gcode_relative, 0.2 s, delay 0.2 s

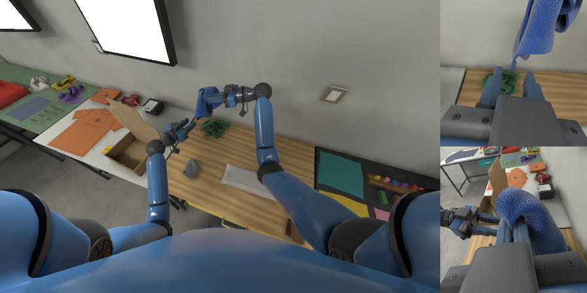R 655 40 1232, 26 91 -32, 96 -27 1, 8. L 617 153 1112, 84 -50 -22, -51 -86 0, 36. Base. Head 0 56. Camera 101 0 1662, 56 0 -83, 0 -100 0

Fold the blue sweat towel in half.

T1 G91 G1 X0.0 Y0.0 Z0.0 A0.0 B0.0 C0.0 S4.6
T2 G91 G1 X16.2 Y-4.9 Z-4.0 A0.4 B-0.1 C-3.5 S22.6
